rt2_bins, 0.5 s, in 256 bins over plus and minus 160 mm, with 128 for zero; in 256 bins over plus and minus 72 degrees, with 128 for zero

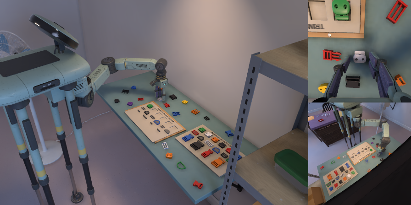R 753 -120 30, 0 0 -100, 16 99 0, 52. Base. Camera -369 -1257 1042, 57 61 -55, 73 -68 0

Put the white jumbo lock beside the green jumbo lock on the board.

0 128 128 124 128 128 128 255 128 128 128
